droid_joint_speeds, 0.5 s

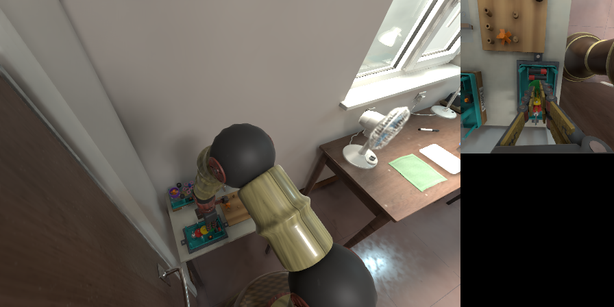R joints -26 15 41 102 -1 22 -81, 443 204 77, -1 -1 -100, -95 -31 1, 11. Torso joints 267. Camera 56 181 977, 66 -12 -74, -17 -99 0

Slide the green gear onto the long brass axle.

[0.00, 0.05, -0.04, 0.02, 0.00, -0.03, 0.00, 1.00, 0.000]
